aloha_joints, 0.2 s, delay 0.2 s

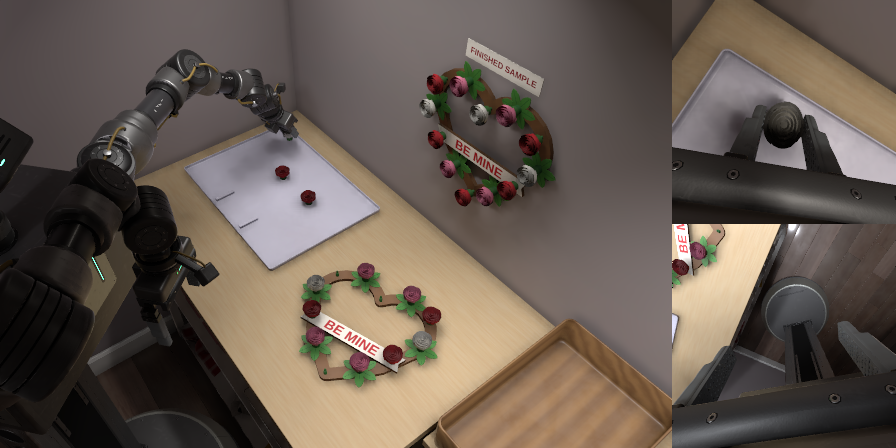R joints 135 0 -87 116 -69 41 -145, 316 22 418, 0 0 -100, 0 -100 0, 110. L joints 69 94 -120 55 -23 7 137, 213 949 70, 19 47 -87, 93 -37 0, 38. Torso joints 774. Base. Camera 700 -455 1190, -16 67 -72, 98 22 -2
[1.210, 1.639, -2.095, 0.957, -0.403, 0.115, 2.391, 0.35, 2.358, 0.003, -1.512, 2.026, -1.202, 0.715, -2.525, 1.00, 0.774, 0.000, 0.000, 0.000]

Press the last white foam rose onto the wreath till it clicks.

[1.287, 1.628, -1.836, 1.061, -0.655, -0.035, 2.208, 0.32, 2.358, 0.003, -1.511, 2.027, -1.201, 0.714, -2.523, 1.00, 0.774, 0.000, 0.000, 0.000]
